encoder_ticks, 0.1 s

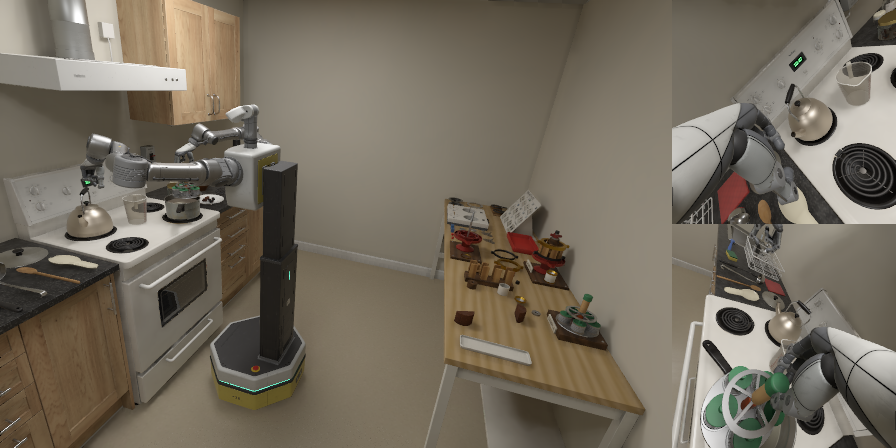R joints 78 71 -64 137 78 -58 37, 532 -114 1227, 0 0 -100, 62 78 0, 21, tips 15 29 134, 27 68 135, 7 65 135, -11 46 60. L joints 53 95 -44 123 83 -58 32, 591 394 1241, 0 0 -100, -96 30 0, 17, tips 16 -28 122, 18 -74 124, 7 -47 80, -11 -44 71. Torso joints 853. Base. Camera -798 1581 1772, 22 -90 -37, -96 -27 9
2935,2857,1321,3603,2933,1386,2470,21,15,29,134,27,68,135,7,65,135,-11,46,60,2654,3127,1546,3449,2991,1394,2412,17,16,-28,122,18,-74,124,7,-47,80,-11,-44,71,853,0,0,2048

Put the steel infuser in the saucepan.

2938,2858,1322,3603,2937,1385,2470,6,9,61,122,23,48,127,6,51,129,-11,46,60,2653,3128,1546,3450,2991,1394,2412,17,16,-28,122,18,-74,124,7,-47,80,-11,-44,71,854,3,-1,2048
